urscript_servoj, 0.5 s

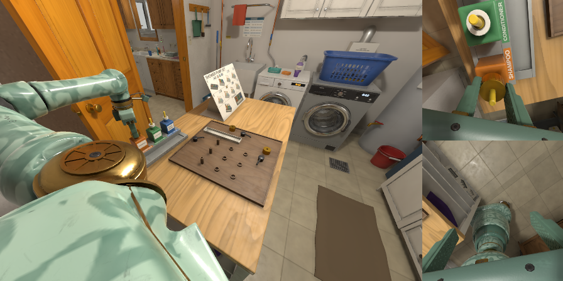R joints 128 32 -99 106 151 -110 108, 432 -115 260, 0 0 -100, 0 -100 0, 110. L joints 86 128 -85 99 128 -102 -2, 143 671 128, -1 1 -100, -8 -100 -1, 35. Torso joints 303. Base. Head 55 39. Camera 129 70 489, 45 63 -63, 82 -57 0
servoj([2.2342, 0.5555, -1.7231, 1.8548, 2.6370, -1.9142, 1.8829]) # right
rq_move(0) # right
servoj([1.4969, 2.2406, -1.4762, 1.7333, 2.2314, -1.7716, -0.0319]) # left
rq_move(174) # left
set_torso([0.303])
set_base([0.000, 0.000, 0.0000])
set_head([0.9590, 0.6833])

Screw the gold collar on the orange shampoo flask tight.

servoj([2.2304, 0.5538, -1.7239, 1.8537, 2.6334, -1.9125, 1.8822]) # right
servoj([1.7760, 2.2273, -1.5529, 1.7326, 2.2105, -2.0145, -1.0384]) # left
rq_move(178) # left
set_torso([0.304])
